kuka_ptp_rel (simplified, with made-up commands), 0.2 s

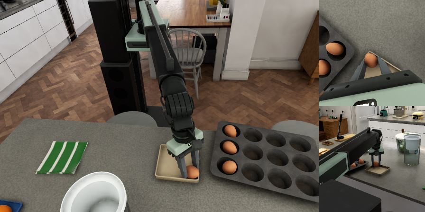R joints 73 374 6 -80 -28, 348 -890 955, 15 -14 -98, -71 -71 -1, 42. Torso joints 706. Camera 347 -1276 1571, -16 74 -65, 99 16 -7

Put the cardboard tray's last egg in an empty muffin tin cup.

GRIP(38.7)
SET_torso({t1 19.2})
